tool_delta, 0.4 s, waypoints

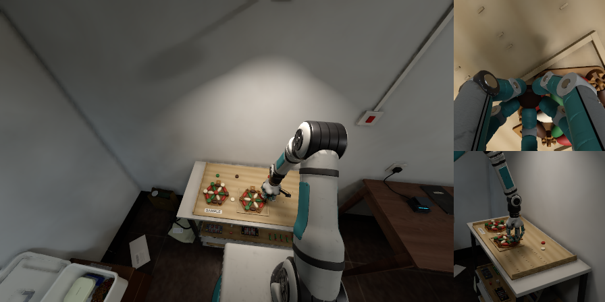R 263 875 473, 0 100 0, -99 0 10, 22, tips 0 -19 146, 18 -6 146, 11 16 146, -11 15 146, -18 -6 146. Base. Camera 954, 0 71 70, 100 0 0

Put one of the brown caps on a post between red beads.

R517522505499500502485t500505498i493503496m495493496r505494496l507503496
